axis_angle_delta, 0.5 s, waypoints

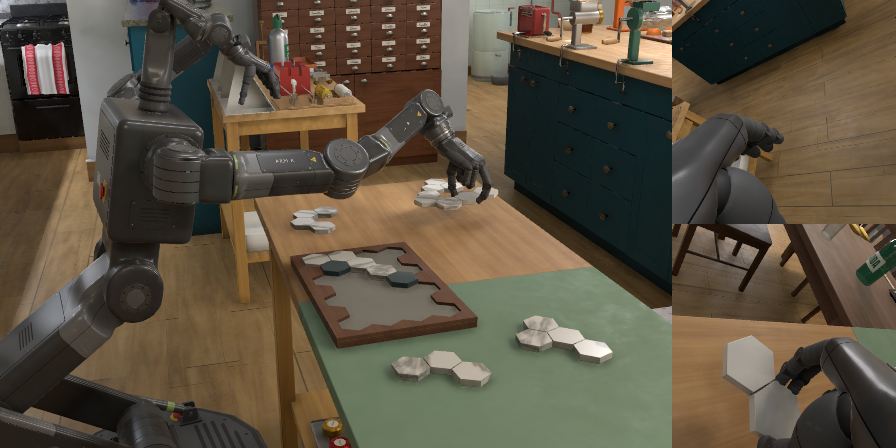R 736 -146 65, 0 0 -100, 63 -78 0, 46, tips 15 16 125, 24 78 125, 6 78 125, -9 41 57, -21 40 52. L 440 484 212, 0 -1 -100, -96 -26 0, 96, tips 15 12 123, 21 -106 124, 4 -106 125, -13 -107 122, -28 -104 102. Base. Camera -190 -1654 640, 35 87 -34, 93 -38 -3

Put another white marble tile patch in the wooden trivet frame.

right position: -5.7 -5.4 0.8; rotation: -0.06 0.06 1.00 6.7; gripper: 3.2; thumb: 0.3 3.3 -0.9; index: -0.2 -1.7 -0.3; middle: 0.0 -1.6 -0.5; ring: -0.1 0.3 -0.2; little: 0.0 0.1 0.0
left position: 0.0 0.0 0.0; rotation: 0.57 -0.82 -0.10 0.1
